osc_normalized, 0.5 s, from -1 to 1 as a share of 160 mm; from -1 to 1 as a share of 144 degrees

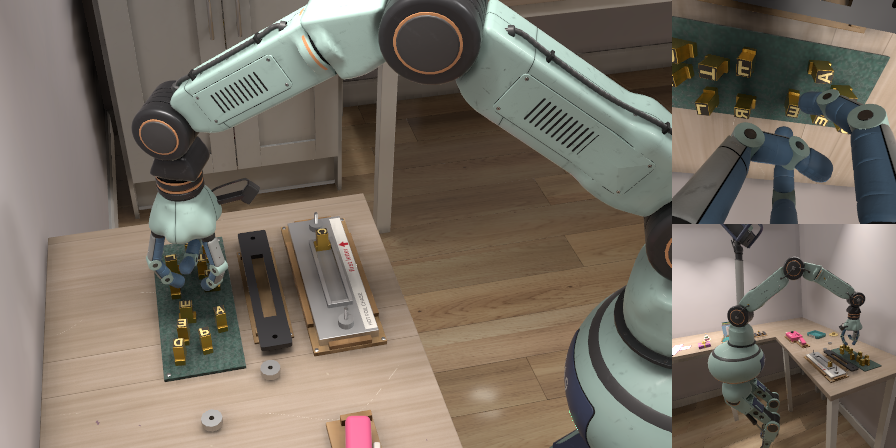R 580 -82 81, -1 1 -100, 6 100 1, 33, tips 0 28 103, 20 11 147, -20 11 147. Base. Camera 320 775 922, 6 -76 -65, -100 -7 0

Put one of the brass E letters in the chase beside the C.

[0.086, 0.064, -0.004, -0.001, -0.001, 0.091, 0.53, 0.000, 0.000, 0.000, 0.000, 0.000, 0.000, 0.000, 0.000, 0.000, 0.000, 0.000, 0.000]
